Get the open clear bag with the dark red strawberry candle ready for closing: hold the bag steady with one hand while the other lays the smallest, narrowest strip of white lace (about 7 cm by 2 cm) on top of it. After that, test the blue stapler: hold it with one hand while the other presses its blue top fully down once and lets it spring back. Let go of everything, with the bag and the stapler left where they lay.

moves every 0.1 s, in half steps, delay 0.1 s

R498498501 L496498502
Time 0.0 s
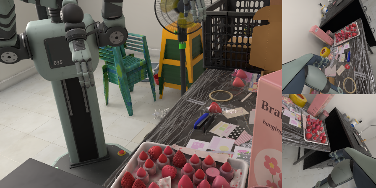C527 R450592463499600501525501403081t513490603i518589604m503590605r489590602e382521504 L538565515499600500475500597081t513510603i518411604m503411605r489410602e474512546

Lm500501500
R496500502 Li498500500m500516499r500509501
Li497500500m500537488r500536496
Li496500500m501548468r502554473
Li497500500m502537463r502545457
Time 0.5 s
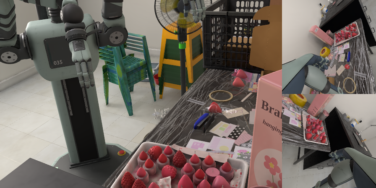C527 R450592463499600501525501403081t513490603i518589604m503590605r489590602e382521504 L538565515499600500475500597069t513510603i515411604m504446594r489445598e474512546

Li498500500m502517472r502523461
hold
Lm500502494r500501493
Lm500500496r500499496
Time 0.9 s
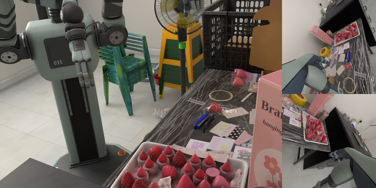C527 R450592463499600501525501403081t513490603i518589604m503590605r489590602e382521504 L538565515499600500475500597061t513511603i513411604m505463566r491467559e474512546

Rt506503501i500503499m500501500 Lr500499497
Rt531522501i501508497m500508499r500503499
Rt549548489i503521488m500519496r499511496
Rt544570472i504527481m500530487r497524487
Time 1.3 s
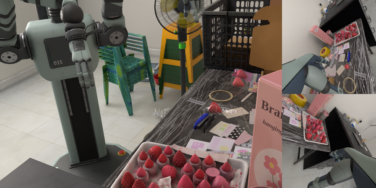C527 R450592463499600501525501403081t530499605i518593603m503594605r489591602e382521504 L538565515499600500475500597061t513511603i513411604m505463563r491466556e474512546

Rt511576460i504523481m500529483r496526483
Rt490556468i502514486m500516489
Rt483531482i501505494m501508493r498510490
Rt489513491m501505495r499505495
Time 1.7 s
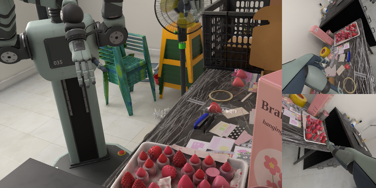C527 R450592463499600501525501403029t557579567i522618585m503624590r486618585e382521504 L538565515499600500475500597061t513511603i513411604m505463563r491466556e474512546

Rt492505498i500503497
R498504501r500501499 L498504501
R498516501t497501500m500501499e502520499 L498518501e502518499
R498534501i500501499e502536499 L498534501e502536499
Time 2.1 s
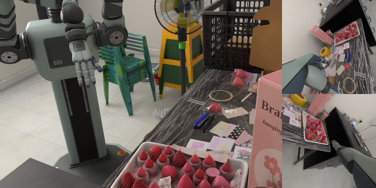C527 R450594463499600501525501403025t547587563i522620582m504629586r485622582e383522504 L538566515499600500475500597061t513511603i513411604m505463563r491466556e474514545

R498548501i500501499e502546499 L496546502e501544497
R496550502e503544496 L496548502e502544495
R497544504e501544497 L496544502e501542497
R499538503i500500499e502542499 L496538502e502542499
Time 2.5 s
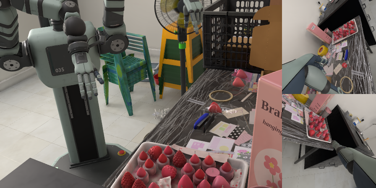C527 R450603463499600501525501403025t547587562i522621582m504629585r485622582e383529503 L538576515499600500475500597061t513511603i513411604m505463563r491466556e474521545

R498534501e501540502 L497534504e501542502
R496524502e498536505 L499524503e503538505
Ri500500499 L498508501
Ri500500499
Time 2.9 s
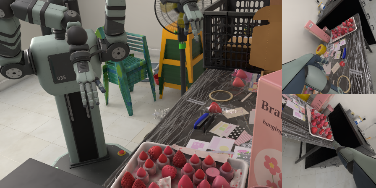C527 R450610463499600501525501403024t547587562i522619584m504629585r485622582e383538504 L538582515499600500475500597061t513511603i513411604m505463563r491466556e474529545

hold
R498502501i500500499
Ri501504496
R504502503499494498500 L497504499500498500500t500497501i500503501
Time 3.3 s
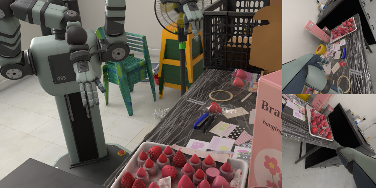C527 R450610463499600501525501403023t547587562i522617586m504629585r485622582e382538504 L538582515499600500475500597061t513511603i513411604m505463563r491466556e474530546

R517504507496482493500 L497516495500492500500t500494501i500506501e489502492
R530506512495470489500 L497526490499488498500t500491501i500509501
R533506513494466487500i500500499 L496530487499486498500t500490500i500510500
R536506514493464486500 L497530486500484500500t500489500i500510500
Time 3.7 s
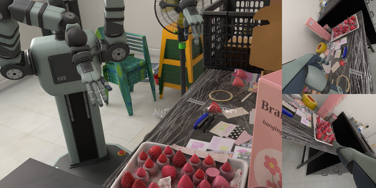C527 R455611464504600499540497408025t547587562i522620583m504629585r485622582e381539502 L538586514500600500469500595050t513503605i513419605m505463563r491466556e472530544

R536508514494464487500 L498530487500486500500t500489500i500510500
R536508514494464487500i500500499 L497532488500486500500t500489500i500511500
R536508514494466487500i500500499 L497532488500486500500t500488500i500511500
R535506512496466487500 L497530486499484498500t500490500i500510500
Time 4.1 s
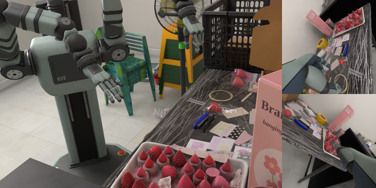C527 R464613467515599497562488422023t547587562i522617586m504629585r485622582e378540497 L538593511499600500459500591031t513491604i513432605m505463563r491466556e469532537

R535506512496464487500i500504495 L498530487499484498500t500492500i500505500
R535508512493464486500 L497530488500486500500t500499500i500504500
R535508512493466486500 L497530488500486500500t500498500
R536508514494466487500 L498530487500486500500t500497499i500505499m500500499r500500499
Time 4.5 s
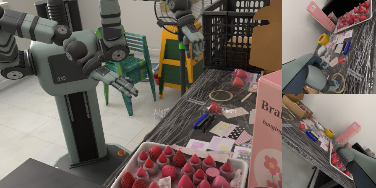C527 R472615469525597498578479441024t547587562i522618585m504629585r485622582e376544491 L537600508499600500449500586019t513483605i513439605m505463563r491466556e466534531

R537506511494464487500 L497532486500486500500t500501500i499500500
R537506511494466487500 L496530487500486500500t500499500i500501500
R535508512494466487500 L497530488499486498500t500492499i500507499m500500499r500500499
R535508512494464487500 L497530488499486498500t500500501i500499500m500500501r501500500
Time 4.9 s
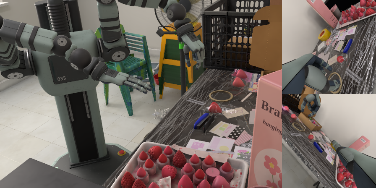C527 R481616472534594501588469464024t547587562i522618584m504629585r485622582e377550484 L537607504499600500440500580017t513482604i513441605m505463562r491466555e465537526

R535508512496464487500 L498530487500486500500t500501500m500500501
R535510512496466487500 L498530487500486500500r500500501
R537512513494468487500 L498530487500486500500t500501500
R543518515495470489500e533550477 L497530490500488500500
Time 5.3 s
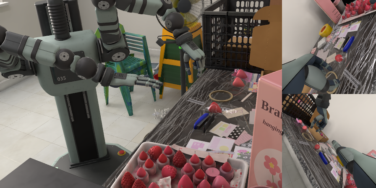C527 R489618474541591507591460489024t547587562i522618584m504629585r485622582e380559478 L537614502500600500432500573017t513481604i513441605m505463563r492466555e463540520

R550532516496478493500e545556482 L496530493500492500500
R557548517497486495500e559558493 L498530496
R565562519 L498530501499498498500
R558558518 L499524503
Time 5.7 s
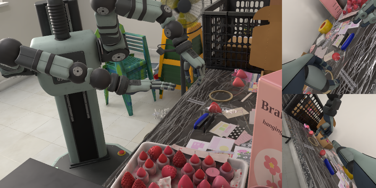C527 R503628478544589512589455503024t547587562i522618584m504629585r485622582e393572476 L537622500500600500428500569017t513481605i513440605m505463563r491466556e463544515

R532532511 L498512501
L496502502
R496498500
hold
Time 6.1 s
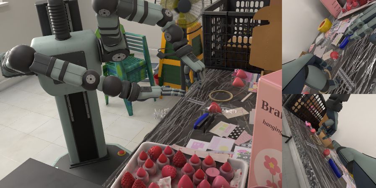C527 R507633480545589511589455503024t547587562i522619584m504629585r485622582e398576477 L537624500500600500428500569017t513481605i513440605m505463563r491466556e464545515

hold
hold
R496498502
L496496502
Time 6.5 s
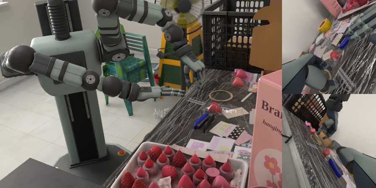C527 R507633480545589511589455503024t547587562i522619584m504629585r485622582e398576477 L537624500500600500428500569017t513481605i513440605m505463563r491466556e464545515

R496496502i500500499
hold
hold
Ri500500499 L500526500500498500500
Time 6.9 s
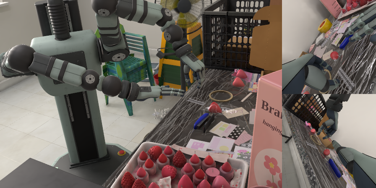C527 R507633480545589511589455503023t547587562i522617586m504629585r485622582e397576477 L537624500500600500428500569017t513481605i513440605m505463563r491466556e464545515

Ri501503496 L501552497
L501556497500496500500
L501546497
L500536500
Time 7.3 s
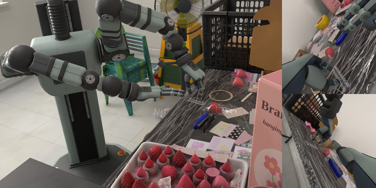C527 R507633480545589511589455503023t547587562i522617586m504629585r485622582e397576477 L538634500500600500426500568017t513481605i513440605m505463563r491466556e467548511

Ri500503496 L498528501
L496514502
L496504502
hold
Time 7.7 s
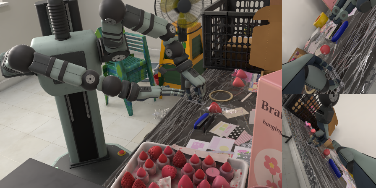C527 R507633480545589511589455503024t547587562i522618585m504629585r485622582e397576477 L538639499500600500426500568017t513481605i513440605m505463563r491466556e470551509

hold
hold
L498502501
L498504501
L498504501
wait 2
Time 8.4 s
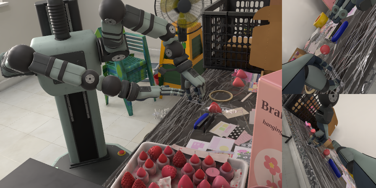C527 R507633480545589511589455503024t547587562i522618584m504629585r485622582e397576477 L538639499500600500426500568017t513481605i513440605m505463563r491466556e470551509

Lt500496500i500502500
Lt500494500i500504500
hold
Lt500494500i500504500
Lt500495500i500504500
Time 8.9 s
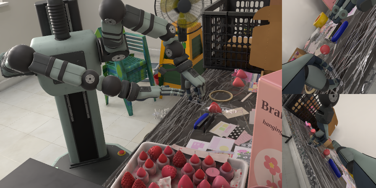C527 R507633480545589511589455503024t547587562i522618584m504629585r485622582e398576477 L538639499500600500426500568013t512478605i513443605m505463563r491466556e470551509

Lt500495500i500504500
Lt500494499i500504500
Lt500494499i500504500
Lt500494499i500504500
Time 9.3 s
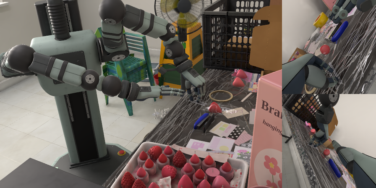C527 R507633480545589511589455503024t547587562i522618584m504629585r485622582e398576477 L538639499500600500426500568007t512474605i513448605m505463563r491466556e470551509

Lt500496500i500504500
Lt500497500i500504500
Lt500497500i500505500
Lt501496500i501505500
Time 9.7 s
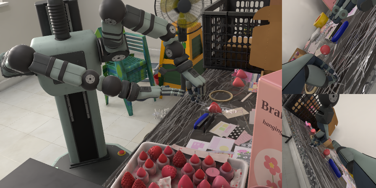C527 R507633480545589511589455503024t547587562i522619584m504629585r485622582e398576477 L538639499500600499426501568000t512469604i513451605m505463563r491466556e470551509

Li501505499
Lt500497500i501506499
Lt500496500
Ri500500499 Lt500496500i501505499
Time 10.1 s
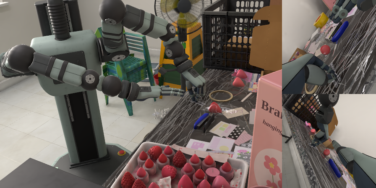C527 R507633480545589511589455503024t547587562i522619584m504629585r485622582e397576477 L538639499501600499426501568000t513466604i514455606m505463563r491466556e470551509

Lt500495500i501506498
Lt500494499i500503499
Ri500500499 Lt501494498i501506498m500500499r500500499
Ri500504496 Lt501490496i501511496m500500497r500500498
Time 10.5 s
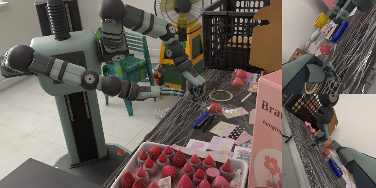C527 R507633480545589511589455503023t547587562i522617586m504629585r485622582e397576477 L538639499500600499426501568000t512464605i514456606m505463563r491466556e470551509

Lt501489495i502513495r500500497
Lm500500497
Lt502489496m500500497r500500498
Ri500500499 Lr500500498
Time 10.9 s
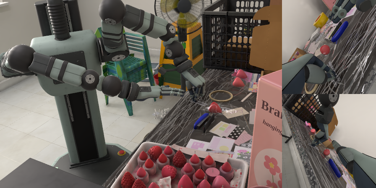C527 R507633480545589511589455503025t547587562i522620583m504629585r485622582e398576477 L538639499500600500426500568000t511464605i514457605m505463559r492466553e470551509

Lm500500497r500500498
Lr500500498
Ri500500499 Lm500500497r500500498
Ri500500499 Lr500500498
Ri501503496 Lm500500498r500499498
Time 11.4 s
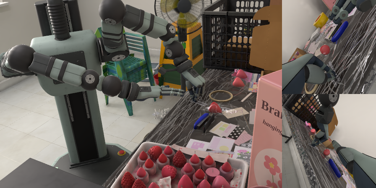C527 R507633480545589511589455503023t547587562i522616587m504629585r485622582e398576477 L538639499500600499426501568000t512464605i514457605m505463555r492466549e470551509

Lm500499498r500499498
hold
Lr500499499
Lr500499499
hold
Lr500499499
hold
L501498502
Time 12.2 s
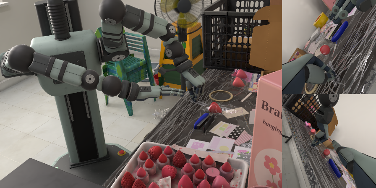C527 R507633480545589511589455503024t547587562i522618585m504629585r485622582e398576477 L538639499500600499426501568000t512464605i514457605m505462553r491464547e470551509

L504486498
L507470496
L505460496
L503454496
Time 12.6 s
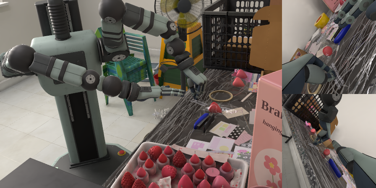C527 R507633480545589511589455503024t547587562i522618585m504629585r485622582e397576477 L539635499500600500426500568000t511465605i514457605m505462553r491464547e469550510

L502448499
L500440500t502490497i502509497r500500501
L498434501m500500501
L496448502t502491497e483490511
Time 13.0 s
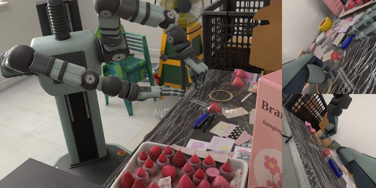C527 R507633480545589511589455503024t547587562i522618584m504629585r485622582e397576477 L540624498500600500426500568000t511464605i515457606m505462553r491464547e465546514

L499472503t502496499i500504499m500501502r500501502
Lt501497499i499502499m500501504r500502504
Lm500501505r500502505
Lt501497498i500502499m500501505r500501504
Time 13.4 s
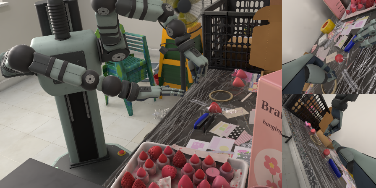C527 R507633480545589511589455503024t547587562i522618584m504629585r485622582e397576477 L540619498500600500426500568000t512466605i514458605m505463557r491466551e463544516

Ri500502497 L496498502t501498499i500499500m500500504r500500503
Lm500500503r500500502
Lt501496499i500499500r500500502
hold
hold
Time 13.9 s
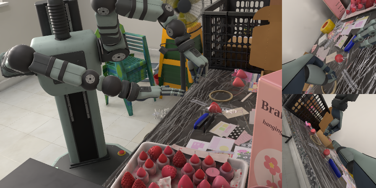C527 R507633480545589511589455503024t547587562i522618584m504629585r485622582e397576477 L540619498500600500426500568000t512467605i515458605m505464561r491466554e463544516

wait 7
Lt500497499
hold
hold
hold
Lt501496499
hold
hold
hold
hold
Li501500500
hold
hold
Ri500500499 L498510501i500499500
L498524501500502500500t501502499i500494501
L499530498t500511500i499485502
Ri500500499 L497528499500502500500t500517499i498480501m500500501r500500501
